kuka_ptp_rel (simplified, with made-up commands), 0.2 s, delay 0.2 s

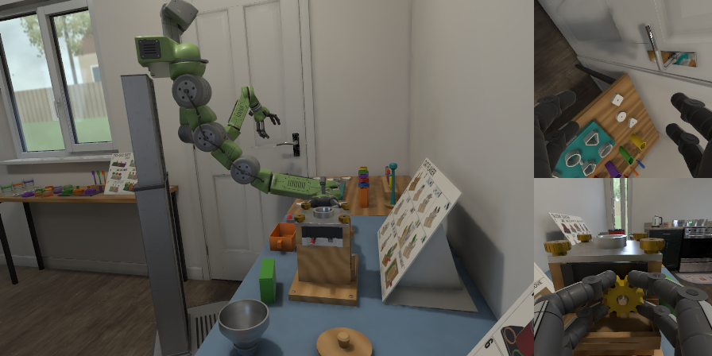R joints 21 16 15 46 52 120 -28, 385 -581 141, -48 -88 -2, -88 48 0, 10, tips 19 -13 144, 18 12 144, -18 21 146, -18 -22 146. L joints 29 -6 60 91 125 142 -56, 513 430 328, 52 27 -81, 72 38 59, 98, tips 19 57 147, 18 -57 147, -18 -57 147, -18 57 147. Torso joints 748. Base. Camera 49 -1425 466, 21 95 -21, 97 -24 -8

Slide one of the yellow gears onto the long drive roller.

R: PTP_REL {A1 0.04, A2 -0.16, A3 0.18, A4 0.21, A5 0.28, A6 -0.09, A7 -0.19}
R: GRIP(0.0)
R: SET_index({index_x 0.0, index_y 1.0, index_z 0.9})
L: GRIP(98.0)
